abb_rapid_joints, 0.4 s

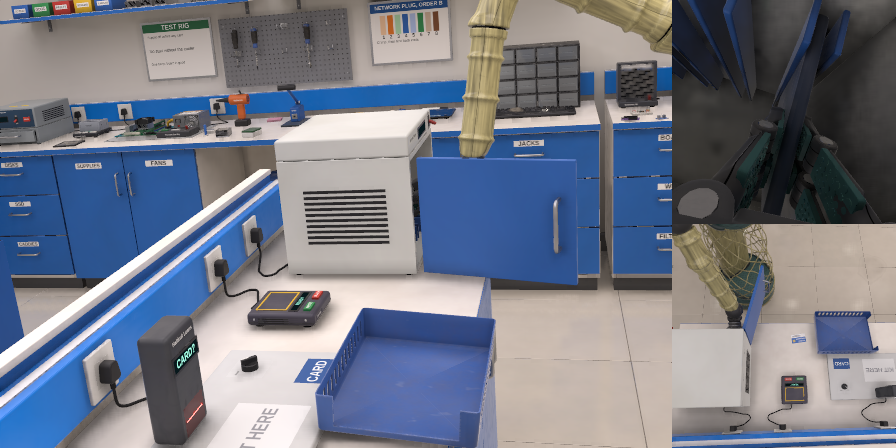R joints 128 31 -11 112 18 55 -15, 734 -637 130, 65 -61 -45, 68 73 -2, 12. Torso joints 702. Camera 1771 966 690, -47 -84 -28, -86 51 -9
MoveAbsJ [128.3,31.2,-10.8,112.0,18.4,55.4,-15.4], vmax, fine, tool0;
g_MoveTo 12.3;
Set_torso [702.1];

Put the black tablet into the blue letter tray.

MoveAbsJ [129.7,30.9,-11.3,113.4,18.7,55.7,-15.6], vmax, fine, tool0;
g_MoveTo 0.3;
